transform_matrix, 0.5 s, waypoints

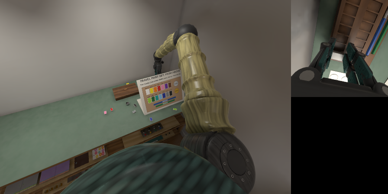R 839 -693 54, -2 -10 -99, -98 18 1, 29. Base. Head -33 48. Camera 117 -45 726, 56 -37 -74, -55 -83 0
matrix: -0.175 -0.984 -0.024 0.839 -0.979 0.176 -0.098 -0.693 0.101 0.007 -0.995 0.054; gripper: 0.029
base: 0.000 0.000 0.000
head: -0.584 0.832

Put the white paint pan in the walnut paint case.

matrix: -0.176 -0.984 -0.024 0.840 -0.979 0.177 -0.097 -0.691 0.100 0.006 -0.995 0.054; gripper: 0.021
